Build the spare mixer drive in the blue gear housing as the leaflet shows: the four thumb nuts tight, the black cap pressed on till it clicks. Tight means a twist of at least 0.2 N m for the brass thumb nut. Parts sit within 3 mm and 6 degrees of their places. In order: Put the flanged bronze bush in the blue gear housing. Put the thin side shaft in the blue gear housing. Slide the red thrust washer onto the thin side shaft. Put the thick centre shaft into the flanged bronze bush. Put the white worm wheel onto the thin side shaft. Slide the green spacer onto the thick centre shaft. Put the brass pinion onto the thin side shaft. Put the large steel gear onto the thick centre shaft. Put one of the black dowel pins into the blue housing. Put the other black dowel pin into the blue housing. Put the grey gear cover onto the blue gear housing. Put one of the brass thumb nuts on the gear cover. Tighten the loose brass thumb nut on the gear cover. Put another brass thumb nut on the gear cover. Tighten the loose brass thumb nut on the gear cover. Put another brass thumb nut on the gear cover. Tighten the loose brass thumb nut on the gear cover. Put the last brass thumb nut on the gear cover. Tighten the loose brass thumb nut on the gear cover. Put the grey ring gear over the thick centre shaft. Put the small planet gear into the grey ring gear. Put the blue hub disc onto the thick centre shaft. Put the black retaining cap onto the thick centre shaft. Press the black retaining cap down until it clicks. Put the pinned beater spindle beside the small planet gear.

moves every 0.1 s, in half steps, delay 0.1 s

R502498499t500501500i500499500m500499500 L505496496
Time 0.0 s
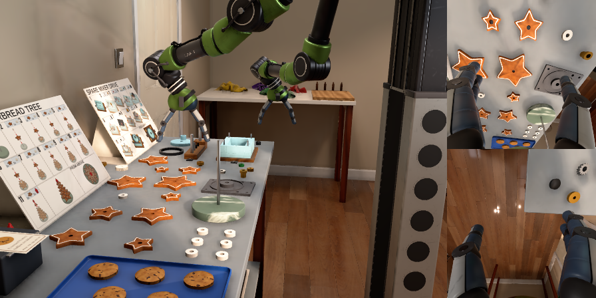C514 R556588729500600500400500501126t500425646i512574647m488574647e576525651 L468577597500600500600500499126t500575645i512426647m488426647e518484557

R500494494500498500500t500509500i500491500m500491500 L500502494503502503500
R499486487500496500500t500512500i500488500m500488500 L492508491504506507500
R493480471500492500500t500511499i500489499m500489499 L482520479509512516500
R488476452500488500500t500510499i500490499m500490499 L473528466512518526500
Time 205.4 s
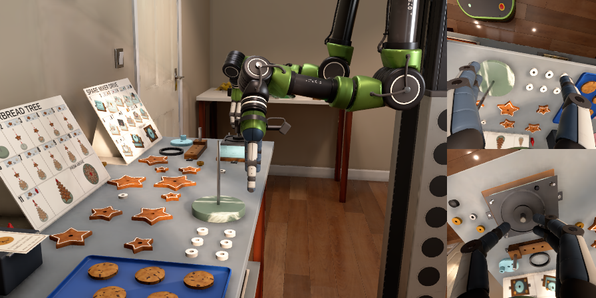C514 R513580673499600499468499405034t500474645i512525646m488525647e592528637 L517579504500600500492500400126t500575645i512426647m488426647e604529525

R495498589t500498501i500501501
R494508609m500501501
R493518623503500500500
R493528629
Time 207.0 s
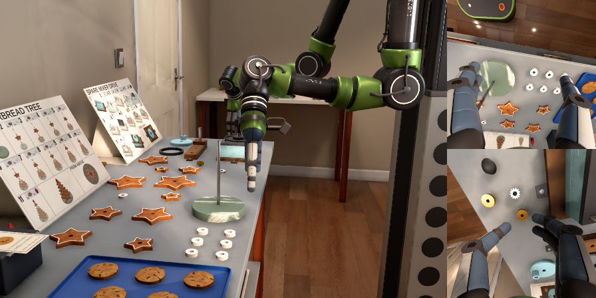C514 R510596712500600500467500405034t500474645i512525647m488525647e577524650 L517579504500600500492500400126t500575645i512426647m488426647e604529525

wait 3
R504504499
R504512499
R504526499
R503536500
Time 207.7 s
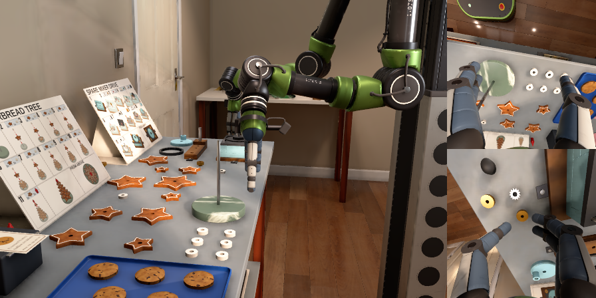C514 R511597712500600500467500405034t500474645i512525647m488525647e577524650 L517579504500600500492500400126t500575645i512426647m488426647e604529525

R503540500500500500500
R503538500
R502530499
R502522499
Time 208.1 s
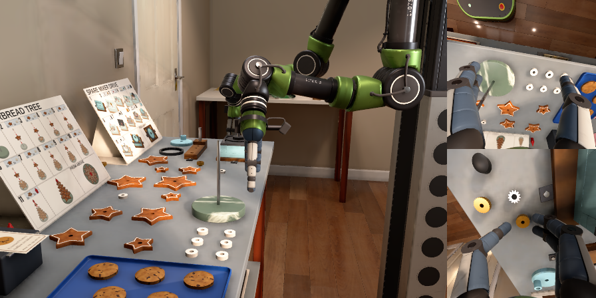C514 R511604712500600500467500405034t500474645i512525647m488525647e576524651 L517579504500600500492500400126t500575645i512426647m488426647e604529525

R502514499
hold
hold
hold
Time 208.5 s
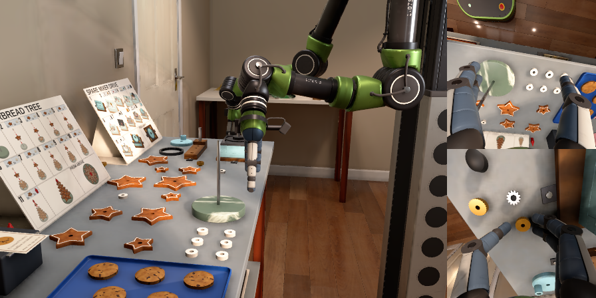C514 R511606712500600500468500405034t500474645i512525647m488525647e575523652 L517579504500600500492500400126t500575645i512426647m488426647e604529525

hold
Rt500505500i500494500m500494500
hold
Rt500505500i500494500m500494500
Rt500505500i500494500m500494500
Rt500505500i500494500m500494500
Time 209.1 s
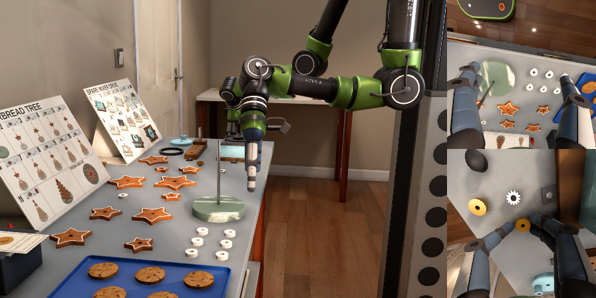C514 R511606712500600500468500405025t500478645i512520647m488521647e575523652 L517579504500600500492500400126t500575645i512426647m488426647e604529525

Rt500505500i500494500m500494500
Rt500501499i500498499m500498499
Rt500505498i500496498m500496498
Rt500508497i500494497m500494497
Rt500509496i500493497m500493497
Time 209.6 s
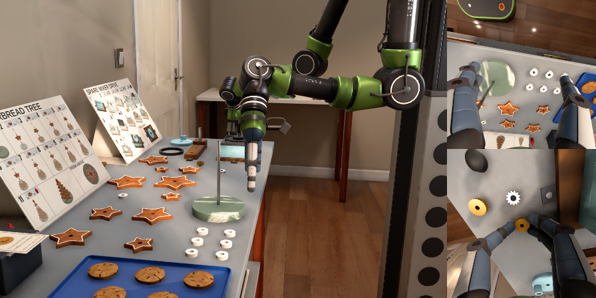C514 R511606712500600500468500405018t500481646i512516647m488516647e575523652 L517579504500600500492500400126t500575645i512426647m488426647e604529525

Rt500509497
Rm500494498
R502494499
R502488499
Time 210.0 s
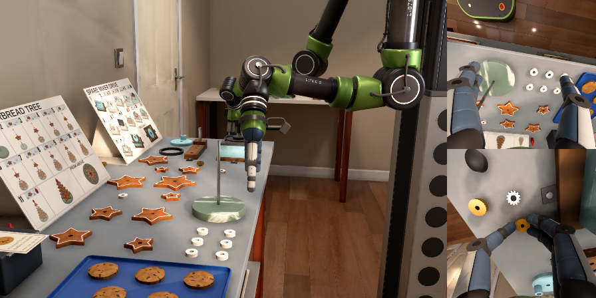C514 R511606712500600500468500405016t500483645i512516646m488516646e575523652 L517579504500600500492500400126t500575645i512426647m488426647e604529525

R502482499
R502476499
R502472499
R503468500
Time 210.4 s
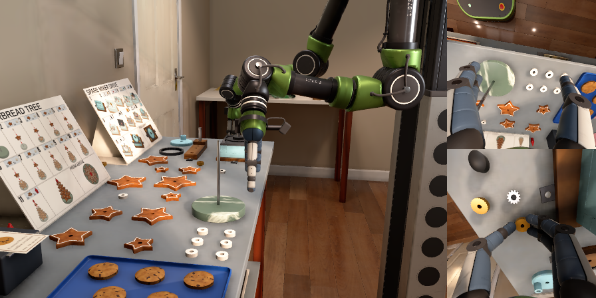C514 R511604712500600500468500405016t500482645i512516646m488516646e575523651 L517579504500600500492500400126t500575645i512426647m488426647e604529525

R503466500
R503466500
R502470499
R502478499
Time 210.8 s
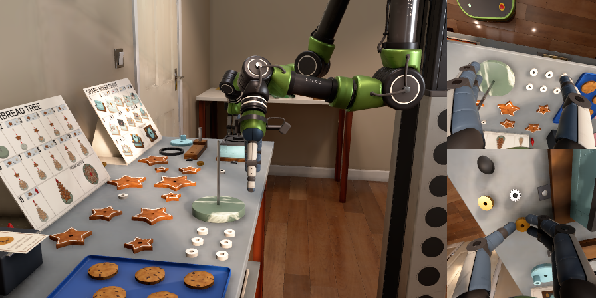C514 R511599712500600500468500405016t500482645i512516646m488516646e577524651 L517579504500600500492500400126t500575645i512426647m488426647e604529525

R503486497
hold
hold
hold
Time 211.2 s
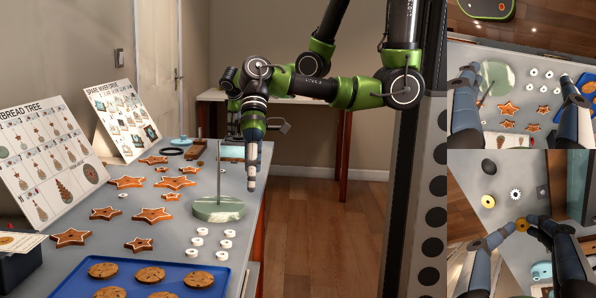C514 R511597712500600500468500405016t500482645i512516646m488516646e577524650 L517579504500600500492500400126t500575645i512426647m488426647e604529525

R502486499 L508494491500498500500
R502474499 L511490479500494500500
R502468499 L521486460500488500500
R502470499 L531486441500482500500
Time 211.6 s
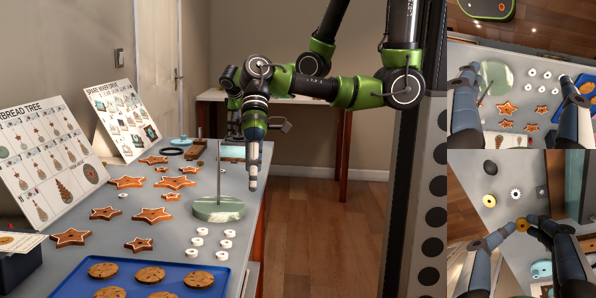C514 R511594712500600500468500405016t500482645i512516646m488516646e578524650 L518578502500600500494500400126t500575645i512426647m488426647e605529525

R502480499 L542488421500470500500
L552492404500462500500
L555496396500454500500
L557500392498454501500
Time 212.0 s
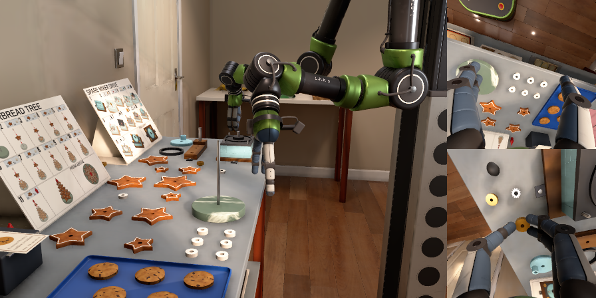C514 R511592712500600500468500405016t500482645i512516646m488516646e578524650 L523576492500600501507501400126t500575645i512426647m488426647e606529526

L551502400498458501500
L546506412497466500500
L536510434499478498500
L524514455499486498500
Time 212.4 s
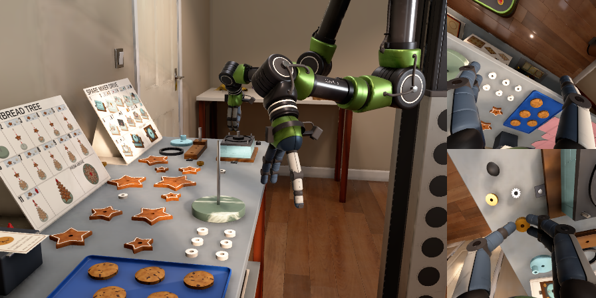C514 R511592712500600500468500405016t500482645i512516646m488516646e578524650 L532577474499600501532501405126t500575645i512426647m488426647e605529527

L514510474
L508506488
hold
hold
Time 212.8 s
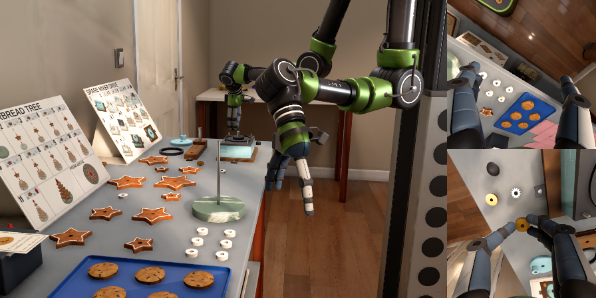C514 R511592712500600500468500405016t500482645i512516646m488516646e578524650 L534578470500600500537500407126t500575645i512426647m488426647e604529527

hold
hold
B498495500
B494486500
B490477500
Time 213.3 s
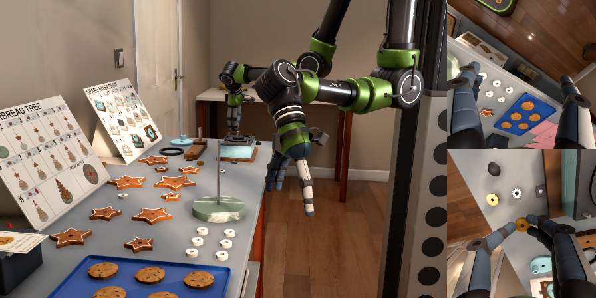C514 R511591713500600501468501405016t500482645i512516646m488516646e578524651 L535579471500600500536500407126t500575645i512426647m488426647e604529528

B487468499
B483459499
B480452499
B478447499
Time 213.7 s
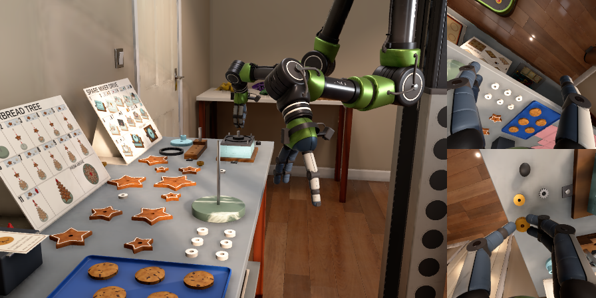C514 R517591726500600500467500405016t500483645i512516646m488516646e584524664 L540579483500600500536500407126t500575645i512426647m488426647e610529541

B477443499
B475440499
B474438499
B474438499
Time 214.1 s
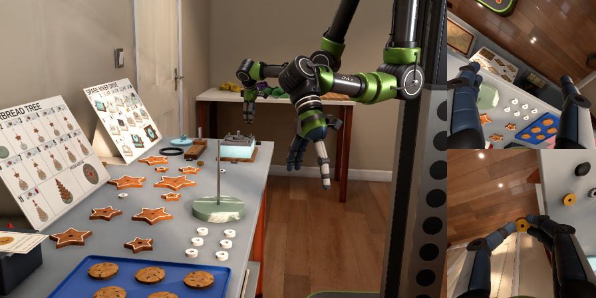C514 R530592754500600500467500406016t500483645i512516646m488516646e595524688 L552578512500600500536500407126t500575645i512426647m488426647e621529565

B475440499
B477444499
B479448499
B481454499
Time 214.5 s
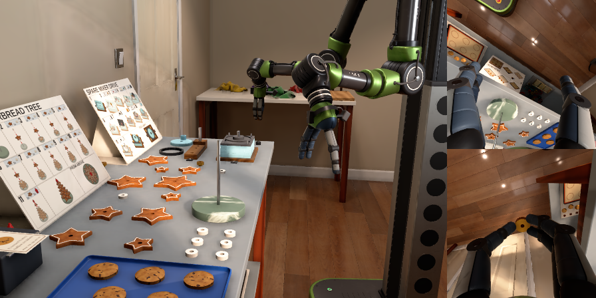C514 R542592781500600500467500406016t500482645i512516646m488516646e607524715 L564578538500600500536500407126t500575645i512426647m488426647e632529591

B484462500
B487470500
B491479499
B495488499
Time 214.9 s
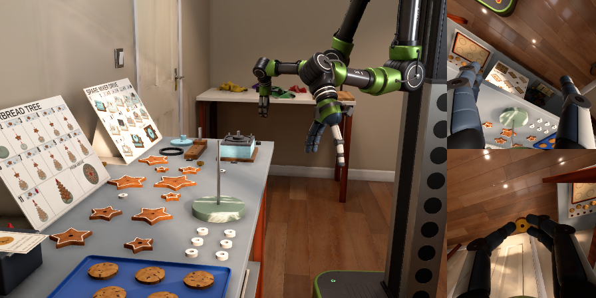C514 R549592796500600500467500406016t500482645i512516646m488516646e615524732 L570578554500600500536500407126t500575645i512426647m488426647e640529608

hold
hold
hold
hold
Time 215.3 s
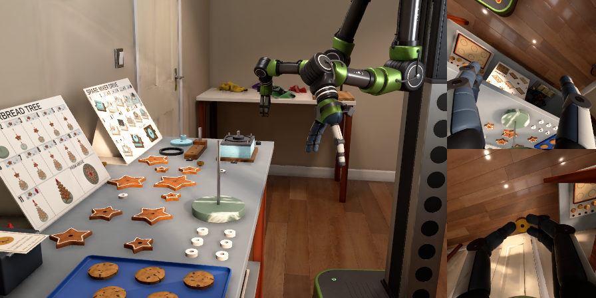C514 R550592797500600500467500406016t500482645i512516646m488516646e616524735 L571579555500600500536500407126t500575645i512426647m488426647e641529611

hold
hold
R503488497500498500500
R498474489500496500500
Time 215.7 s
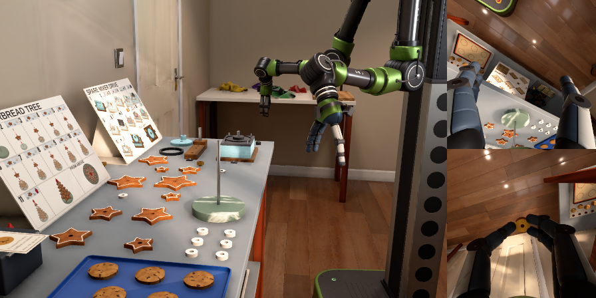C514 R550592798500600500467500406016t500482645i512516646m488516646e616524735 L571578555500600500535500407126t500575645i512426647m488426647e641529611

R494460468500492500500
R489450445500490500500
R487448416500484500500
R482448391500478500500
